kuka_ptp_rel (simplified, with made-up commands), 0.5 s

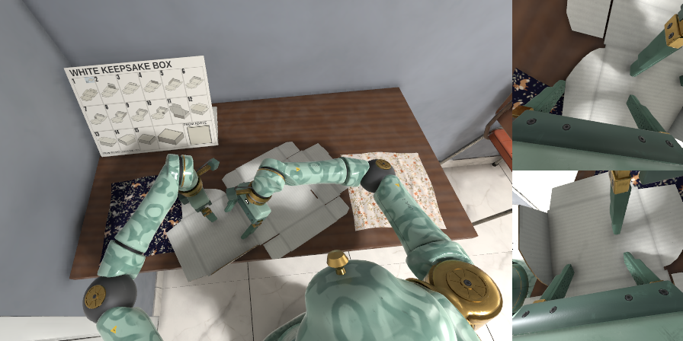R joints 91 24 -75 99 -114 79 -48, 528 42 18, -5 58 -81, 100 9 0, 89. L joints 104 23 -82 77 -128 112 -69, 625 106 29, -3 -10 -99, -100 -7 4, 110. Torso joints 140. Base. Camera 270 90 764, 45 -21 -87, -46 -89 -2

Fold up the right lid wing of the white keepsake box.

R: PTP_REL {A1 -0.02, A2 -0.06, A3 -0.01, A4 -0.21, A5 0.07, A6 -0.01, A7 -0.16}
R: GRIP(89.4)
L: PTP_REL {A1 1.30, A2 0.30, A3 0.01, A4 0.79, A5 0.54, A6 1.17, A7 0.07}
